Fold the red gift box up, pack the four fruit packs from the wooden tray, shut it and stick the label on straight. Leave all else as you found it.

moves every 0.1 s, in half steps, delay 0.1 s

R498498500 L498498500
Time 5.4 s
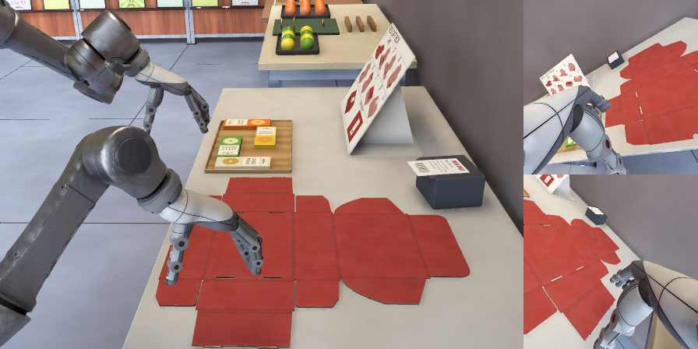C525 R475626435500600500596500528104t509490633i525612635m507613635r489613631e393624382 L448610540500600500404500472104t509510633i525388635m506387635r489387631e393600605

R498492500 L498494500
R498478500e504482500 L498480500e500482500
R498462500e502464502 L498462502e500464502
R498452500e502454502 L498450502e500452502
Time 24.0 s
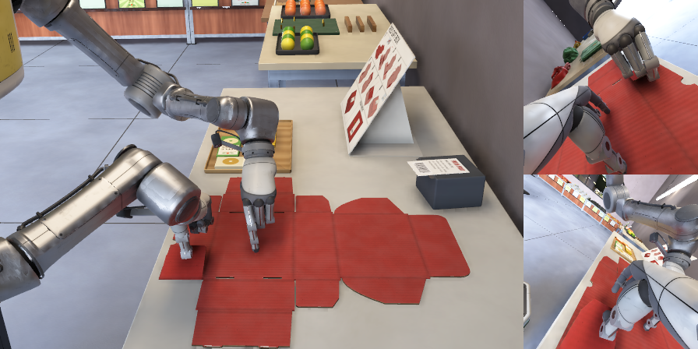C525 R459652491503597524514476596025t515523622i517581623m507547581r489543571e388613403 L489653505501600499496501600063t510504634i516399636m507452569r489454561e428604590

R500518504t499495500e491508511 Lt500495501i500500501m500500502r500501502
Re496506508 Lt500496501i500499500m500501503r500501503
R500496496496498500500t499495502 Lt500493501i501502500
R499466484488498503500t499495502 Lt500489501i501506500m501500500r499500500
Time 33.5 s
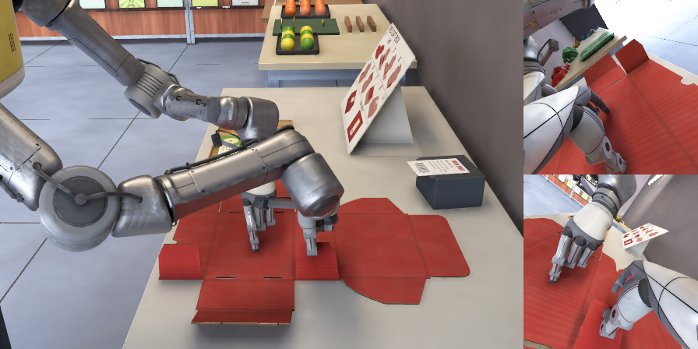C525 R518649487504598520521480596022t516526622i517581623m507547581r489543571e432596425 L489653505501600499496501600063t510504634i516398636m507453579r489457570e428604590

R500524506t499494501
R500514502t499495501
R500510498498500500500
R499484490492500502500t499495502
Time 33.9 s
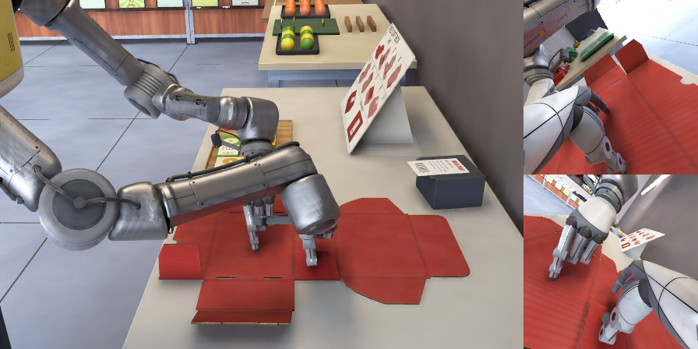C525 R518652488505597523521476595026t515522621i517581623m507547581r489543571e432596426 L489653505501600499496501600063t510504634i515398636m507453579r489457570e428604590

R499454476486500505500t499494503
R500438458482500505500
R497444446482500505500t499496501i499501500 L496526506
R489444448486500503500t500500499i500501500 L494508506m500500501r500500501
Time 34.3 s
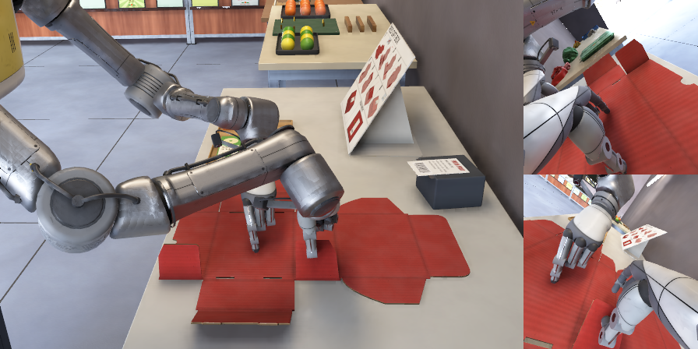C525 R517644482503599514522486597032t514517624i517581623m507547581r489543571e432592419 L489653505501600499496501600063t510504634i516398636m507453579r489457570e428604590

R480438457492498502500t500501500i500503502 L493484512t500499500i501500500m500500502r500500502
R458438468494498502500t499498504i500506506 L483458527t501496500i501504500
R435442477494496502500t500498504i500502502 L472438544496500500500t501493500i500506500e482496547
R413454488492496502500t499497503i500503503 L457440562496500500500t502491500i500508500
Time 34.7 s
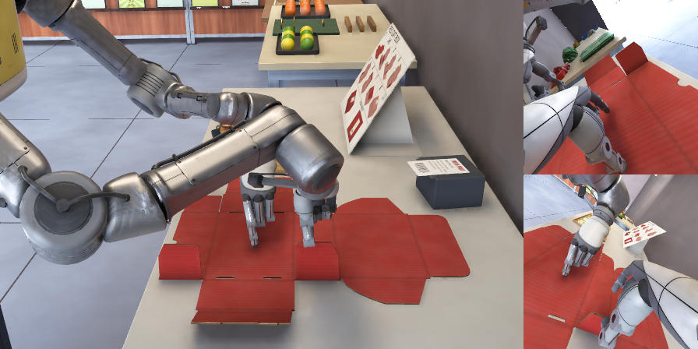C525 R512632473502600507521492597036t514515626i516587627m507547581r489543571e428591408 L488648508500600499496501600059t510501634i516399636m507453580r489457571e426604596

R408466497494494502500t499495504i500505505 L452454577496500500500t502490496i500509496
R438482501496496502500t498491507i500508508 L446484587496500500500t502490493i500510493
R474494501t498491506i500509506 L443512591496500502500t503490490i500510490
Rt499493503i500508503 L439530593494500502500t502492492
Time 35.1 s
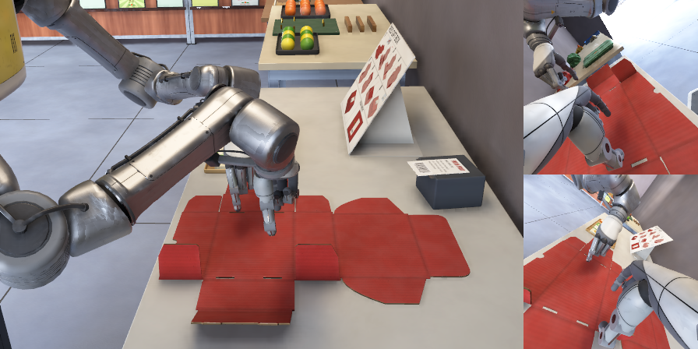C525 R498626472502600503519496598047t512507632i516594634m507547581r489543571e422592401 L478641524501600496496504600039t513487629i516412630m507453580r489457572e415604613

L439538593t501492499i501507499m500500499r500500499
Rt500497500 L435540594496500500500t500502501i500500499m500501500r501500500
L438538587496500500500t500500498i500502498m500501500r501500500e419490558
L461524554t500500497m500500501r500500501e450494533
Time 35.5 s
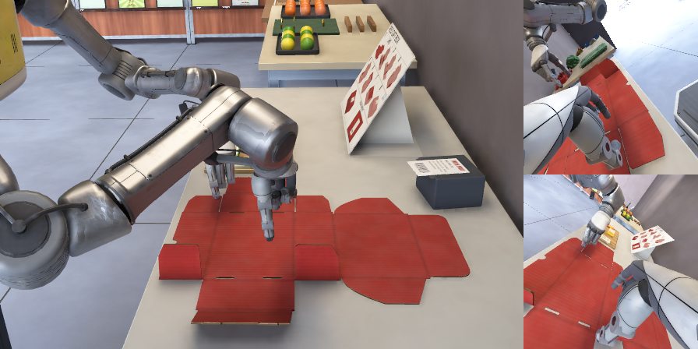C525 R498626472501600504519496598056t511502634i516600636m507547581r489543571e422592401 L464649545501600492496508600031t514483625i517418625m507454580r490457571e397602627

L485508521t501496499i500501500m500499500r499500500e486498509
Lt501487498i502513496m500499498r499500498
L500500498t500500499i500500499m500500499r500500499
Lt500502499
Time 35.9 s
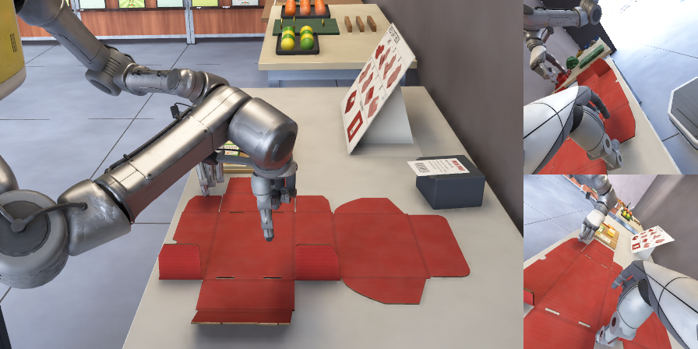C525 R498626472501600504519496598056t511501634i516600636m507547581r489543571e422592402 L462650547501600491496509600019t516474622i518426622m507453579r489457570e394602629

Lm500500501r500500501
R496496500
R494496500
L498500498
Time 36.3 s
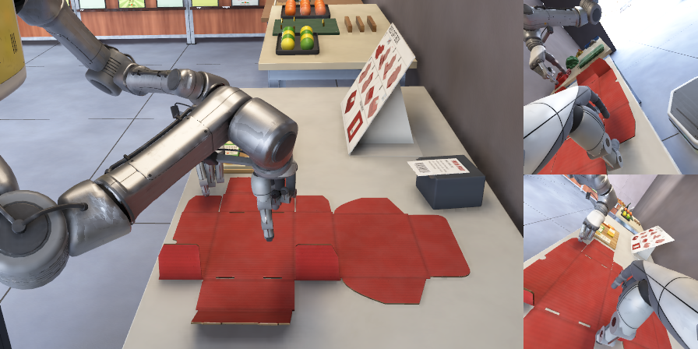C525 R498626472501600504519496598056t511501634i516600636m507547581r489543571e422592401 L462650547501600491496509600028t515480622i517419623m507453580r489457571e394602629

hold
hold
R486512531 L498500500
R475526563498500500500 L498502500
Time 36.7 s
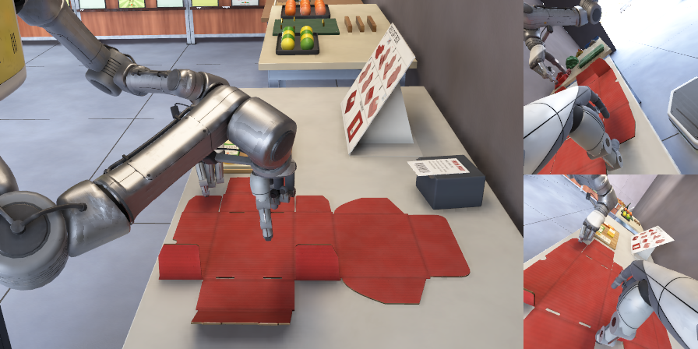C525 R496628476500600504519496598057t510501634i516600636m507547581r489543571e422593402 L462651547501600491496509600028t515480622i517419623m507453580r489457571e394602629

R472540576
R477544565498500500500
R481554549
R484560537
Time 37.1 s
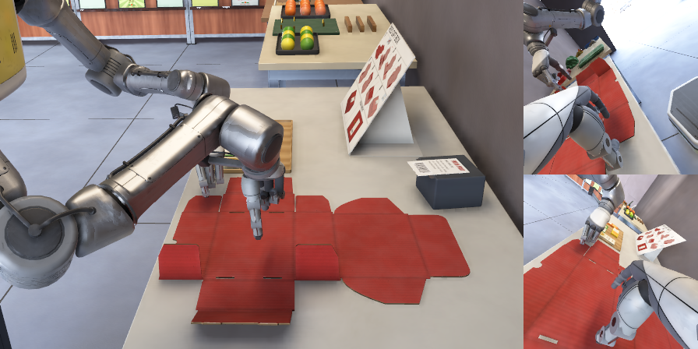C525 R492638488500600502519498598056t510501634i516600636m507547581r489543571e421599410 L462651547501600491496509600028t515480622i517419623m507453580r489457571e394602629

R487570523
R493572512
R496558506
R498540500
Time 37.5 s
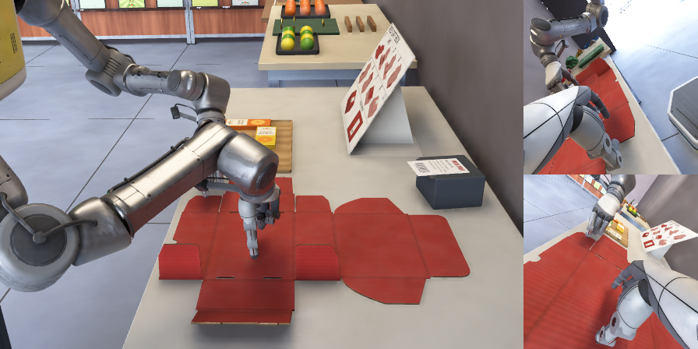C525 R491650491500600502519498598056t510501634i516600636m507547581r489543571e418603414 L462651547501600491496509600028t515480622i517419623m507453580r489457571e394602629

R498530498
R496528498
R496526498
Rt500502500
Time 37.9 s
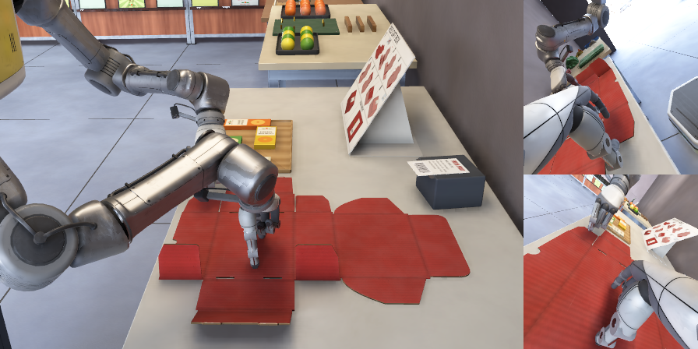C525 R491653492501600501518499598059t510499634i516600636m507547581r489543571e418604416 L462651548501600491496509600028t515480622i517419623m507453580r489457571e394602629

Rt500505500i500498500m500500499
Rt501510501i501493501m500500497r500500498
Rt501512501i501491501m500500496r500500497
Rt500510501i500493501r500500497
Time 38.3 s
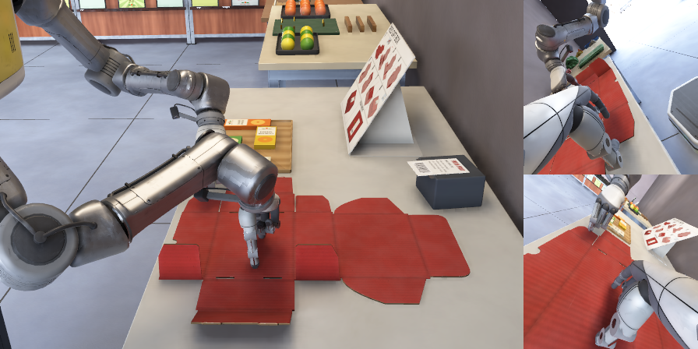C525 R491653492501600501519499598059t510499633i516600636m507547577r489543569e418604416 L462651547501600491496509600028t515480622i517419623m507453580r489457571e394602629

Rt500508501i500495500m500500497r500500497 L502500498
Rt500507501m500500497r500500497 L504500498
Ri500496500m500500497r500501498
Rt500506501i500497501m500500499
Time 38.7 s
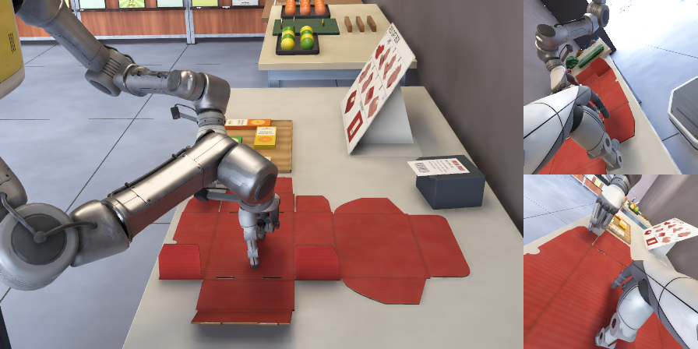C525 R491653492501600501519499598059t510499633i516600635m507547574r489544566e418604416 L462651547501600491496509600028t515480622i517419623m507453580r489457571e395602628

Rt500505501i500498501m500500501r500501501 L500498498
Rm500500502r500500502
Ri500499500m500500502 L500508498
Rt500508501i500495501 L500526498
Rt501510501i501493501m500500499r500500498 L500532496
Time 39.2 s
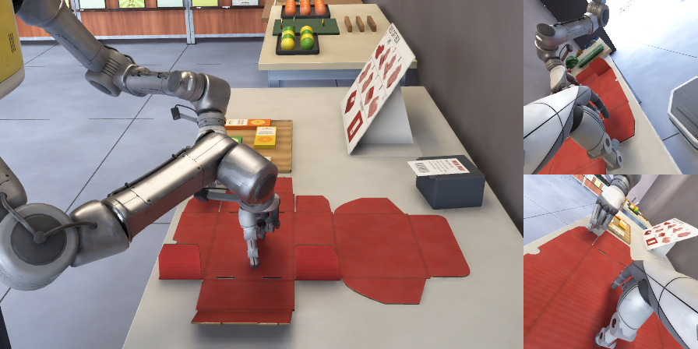C525 R491653492501600501519499598059t510499633i516600636m507547576r489544567e418604416 L462653547501600491496509600028t515480622i517419623m507453580r489457571e394603628

Rt501510501m500500497r500500497 L500522496
Rt501512501i501492501 L502510492
Rt501513501i501490501m500500497r500501497 L501504484
Rt501513501m500500497r500501497 L499504480t500500501
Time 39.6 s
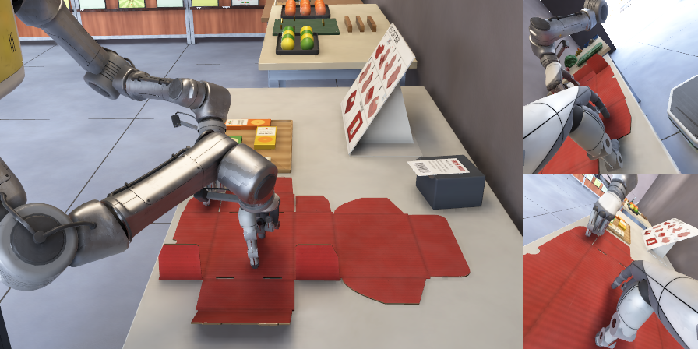C525 R491653492501600501519499598059t510499633i516600636m507547573r489545564e418604416 L462656546501600492496508600028t515480621i517419623m507453580r489457571e395604626

Rt501513501m500500497 L499504482
Rt501513501m500500497r500501498 L499500486500500502500t500498502
Rt501513501m500501498 L499492488504500502500t501495502
Rt501512501m500501498 L499484488508502500500
